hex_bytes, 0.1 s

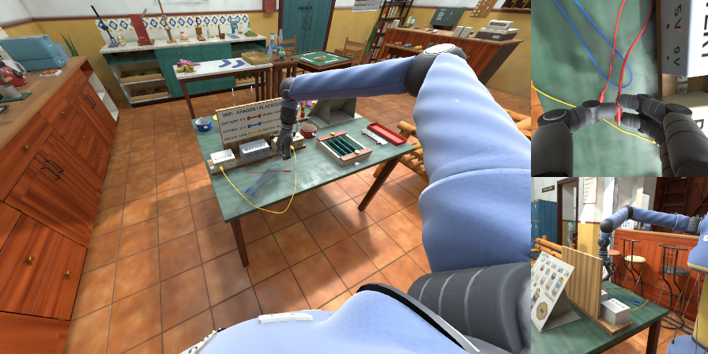R 95 626 765, -3 100 1, -24 -2 97, 2, tips 0 -15 158, 15 6 160, -15 12 159. Base. Camera 711, 0 72 69, 100 0 0

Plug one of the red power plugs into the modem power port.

8E082D79980682C6ADFFF800800800800800800800800800800800800
